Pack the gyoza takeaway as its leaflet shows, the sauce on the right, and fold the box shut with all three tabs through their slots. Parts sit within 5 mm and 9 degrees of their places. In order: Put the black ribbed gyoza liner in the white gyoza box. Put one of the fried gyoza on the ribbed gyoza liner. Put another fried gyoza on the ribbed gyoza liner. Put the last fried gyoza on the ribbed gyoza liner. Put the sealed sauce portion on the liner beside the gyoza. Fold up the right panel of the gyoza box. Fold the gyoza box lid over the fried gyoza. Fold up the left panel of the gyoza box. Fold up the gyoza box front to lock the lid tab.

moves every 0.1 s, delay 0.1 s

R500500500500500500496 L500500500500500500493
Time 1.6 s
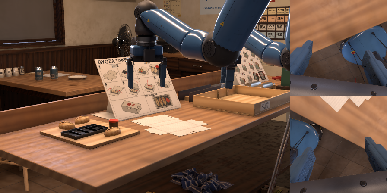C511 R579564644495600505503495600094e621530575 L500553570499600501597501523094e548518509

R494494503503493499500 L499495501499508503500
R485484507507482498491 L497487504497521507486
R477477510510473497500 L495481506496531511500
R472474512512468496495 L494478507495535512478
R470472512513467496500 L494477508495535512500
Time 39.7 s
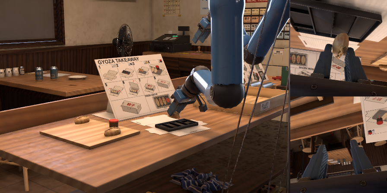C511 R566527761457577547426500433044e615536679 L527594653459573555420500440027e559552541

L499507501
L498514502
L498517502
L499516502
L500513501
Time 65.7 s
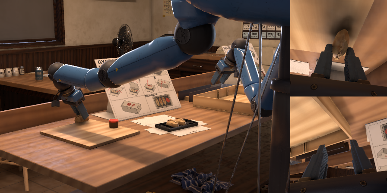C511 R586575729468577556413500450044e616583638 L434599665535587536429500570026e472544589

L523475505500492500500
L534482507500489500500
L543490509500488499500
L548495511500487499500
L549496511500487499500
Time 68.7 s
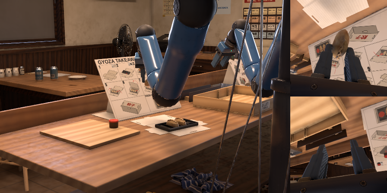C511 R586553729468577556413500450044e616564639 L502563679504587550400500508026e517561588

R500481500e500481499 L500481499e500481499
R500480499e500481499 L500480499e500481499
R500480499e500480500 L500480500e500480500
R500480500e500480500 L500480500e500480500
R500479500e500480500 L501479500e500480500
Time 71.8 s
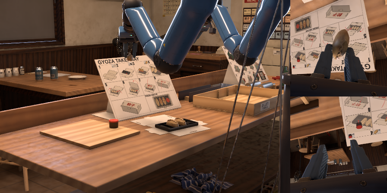C511 R553527747456577547427500432044e603536666 L483537679493586550401500486026e519533594

hold
hold
L508510490500497500500
L517523484500494500500
L521531481500492500500
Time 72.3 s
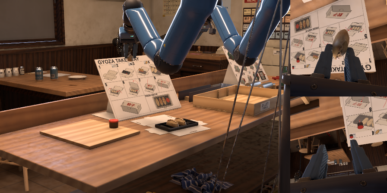C511 R553527748457577547427500432044e603536666 L484540679492587549401500484026e520535593

L522533480500491500500
L524534478500491500500
L524533477500491500500
L523534477500491500500
L523534478500491500500
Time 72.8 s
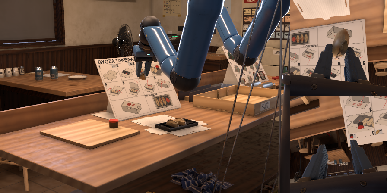C511 R554527748457577547427500432044e603536666 L496556669484587548405500469026e533547576

L523534478500491500500
L523534478500491500500
L524534478500492499500
L523533478500492499500
L521532479500491500500
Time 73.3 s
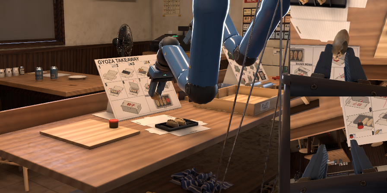C511 R554527748457577547427500432044e603536666 L510577655476587544412500452026e543553556

L519531481500492500500
L513526487500494500500
L507519494500496500500
L503510498
hold
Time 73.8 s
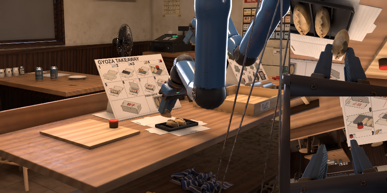C511 R554527748457577547427500432044e603536666 L518592647470586540419500441026e546554545

hold
L500499499500499500500
hold
L500500500
L500501501
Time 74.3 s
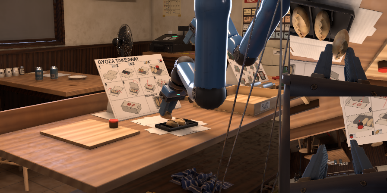C511 R554527748457577547427500432044e603536666 L518593647470587540420500440026e546554545

L499508502
L499515503
L499518504
L499517503
L499514501
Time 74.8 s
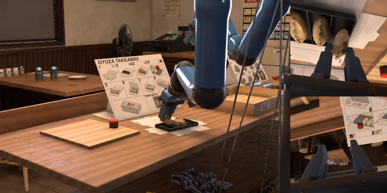C511 R554527748457577547427500432044e603536666 L518599648470587540420500440026e546554546

L500510500
L500505500
L500502500500500500510
L500500500500500500505
hold
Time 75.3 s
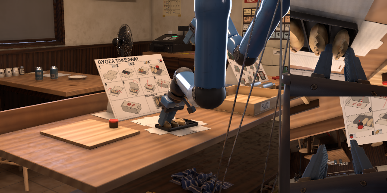C511 R554527748457577547427500432044e603536666 L518604649470587540420500440026e546554546

hold
hold
hold
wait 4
L500500501
hold
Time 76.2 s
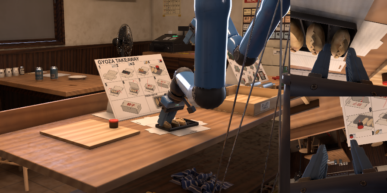C511 R554527748457577547427500432044e603536666 L518603649470587540420500440031e546554546

hold
hold
L501489498
L501478496501500500503
L493471495502498501500
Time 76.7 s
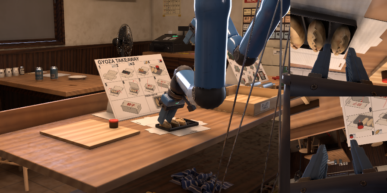C511 R554527748457577547427500432044e603536666 L518600648470586540420500440031e546554546

L482470494502497502509
L468480494502496503500
L457492495503495503512
L452498496504494503500
L451500496504494504506
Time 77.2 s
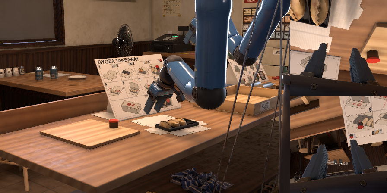C511 R554527748456577547427500432044e603536666 L502590645464583542424500435045e546554545

L451499495503495504500
L452499495503495504506
L454500496504495504500
L457503497504495503500
L468506499503496503500
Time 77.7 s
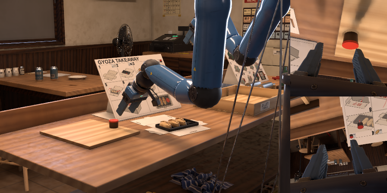C511 R554527748457577547427500432044e603536666 L476590643454578544431500428057e544554548

R500500500 L481508500502497502500
L492506501
hold
L500500500
hold
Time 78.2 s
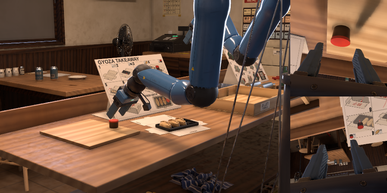C511 R554527748457577547427500432044e603536666 L469593643451575544434501425057e542553551

L500501500
L497507502
L494513504
L494515504
L496513503
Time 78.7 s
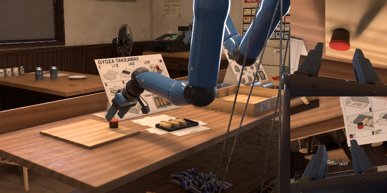C511 R554527748457577547427500432044e603536666 L467596644451576544434501425057e541553552

L498507502
hold
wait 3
L500500500500500500497
hold
hold
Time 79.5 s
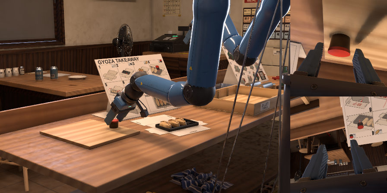C511 R554527748457577547427500432044e603536666 L466600645451575544434501425057e540553553

hold
L500499500500500500497
hold
L500500500500500500497
hold
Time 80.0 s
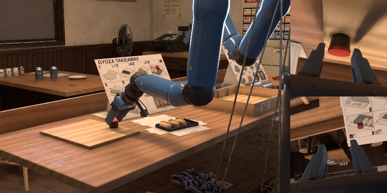C511 R554527748457577547427500432044e603536666 L466600645451575544434501425048e540553553

L500500500500500500497
hold
L500499499500500500497
hold
L500500500500500500497
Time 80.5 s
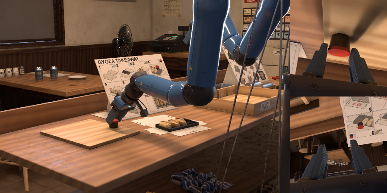C511 R554527748457577547427500432044e603536666 L466600645451576544434501425042e540553553

hold
L500500500500500500497
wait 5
L501488500500502500500
L503477501500504500500
L513471504500508501500
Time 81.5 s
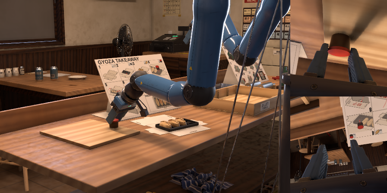C511 R554527748457577547427500432044e603536666 L466598645452576544433500426039e540553553

L526472507500512500500
L539482511500515500500
L549494513500517500500
L553499514500518500500
L553500514500518500500
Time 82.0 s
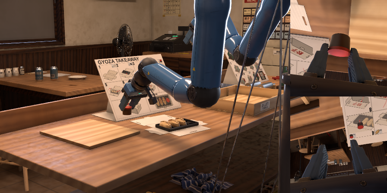C511 R554527748457577547427500432044e603536666 L482587649463575554417500444039e544553549

L553500513500517500500
L553500513500518499500
L553500513500518499500
L554501513501518500500
L554501513501518500500
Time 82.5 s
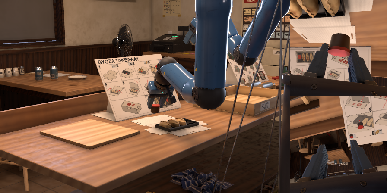C511 R554527748457577547427500432044e603536666 L509587656481576563404500471039e546554545

L553500512500518499500
L550502512500517499500
L544506511500516500500
L531510509500513500500
L517512507500508499500
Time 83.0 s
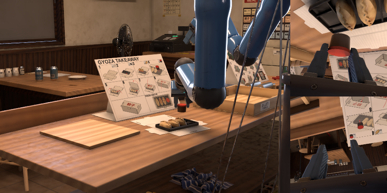C511 R554527748457577547427500432044e603536666 L537588663502575566400500503039e546554546

L506509503500504499500
hold
hold
hold
L501507501
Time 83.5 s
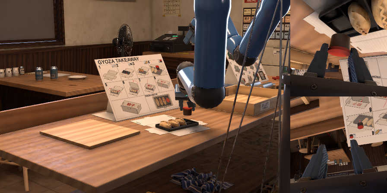C511 R554527748457577547427500432044e603536666 L544592665509575565401500514039e546554548

L501515503
L501518503
L500516502
L500513501
L500510500
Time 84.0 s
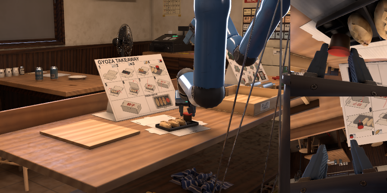C511 R554527748457577547427500432044e603536666 L544598666509575565401500514039e546554549

L500505500
L500501500500500500507
hold
hold
hold
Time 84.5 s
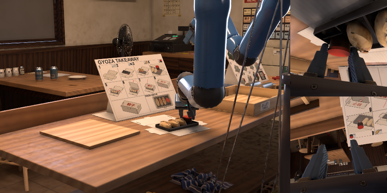C511 R554527748457577547427500432044e603536666 L544602667509575565401500514039e546554549

hold
hold
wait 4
R503513484501501500495 L500492497
R506527468501501500490 L499483494
R507533461501501500500 L496477489500498500500
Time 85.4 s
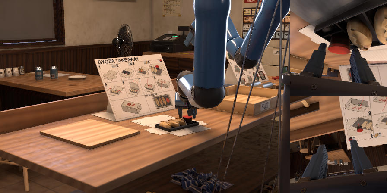C511 R554532743457577548426501433044e604538663 L544599666509575565401500514046e546554548

R507533460502501501485 L491476484500495500497
R506533460502502501500 L484485480501491501500
R506533461501502500495 L478495478501488502500
R507534461501501500500 L475501477501486502500
R507534462502501500495 L474502476501486501496
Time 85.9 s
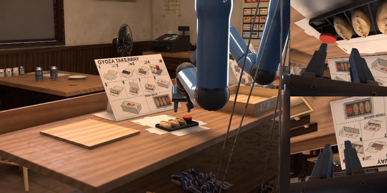C511 R558550722458575551424502435024e614551637 L536591656498575566400499499043e547554539

R507534461 L475502476501486501500
R507534461501501500495 L475502476501485502497
R507534461501502501500 L475502476501485502500
R506534461502502501496 L475502475501486502500
R506534461 L475502475501486502500
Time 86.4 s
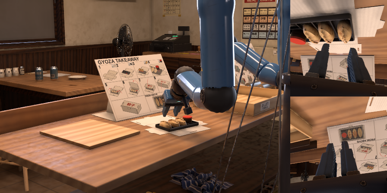C511 R562569700459573555422503437010e630553611 L522593642478573565404497472036e550552527

R507534461501501500497 L475502475501485501496
R507534461501501500500 L476502476501485501500
R507534462501501500495 L476503476501486502500
R506534464501501501500 L478507478501487502500
R505534468501501501500 L481511481501489501500
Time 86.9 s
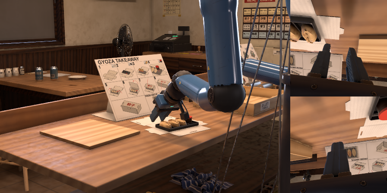C511 R566588679460571558421505439000e651548597 L508594629460571558415495447032e554550518

R504530480501501500500 L489514489500494501500
R501524492 L496515496500497501497
R500514498 L499509500500499500497
hold
hold
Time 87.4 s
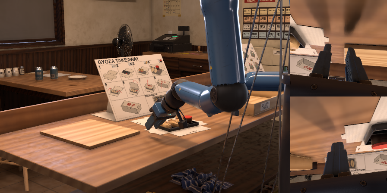C511 R567600671461570559420506440000e659545599 L504600625455570555420495440029e555549517

hold
hold
R500500500 L500500500
hold
hold
hold
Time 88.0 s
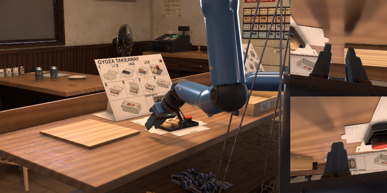C511 R567600671461571559420506440000e659545599 L504600624455571555420495440029e555549517

R499507500 L501507500
R499514500 L502513501
R498516500 L502515502
R497514500 L502514502
R496509498 L504509502
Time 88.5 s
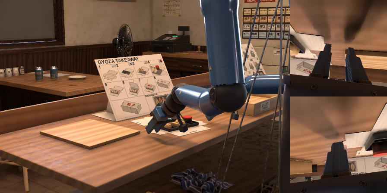C511 R567605671461571559420506440000e658546600 L505605625455570555420495440029e555549518

R495503496 L505502503
hold
L502502502
hold
L501502501500500500503
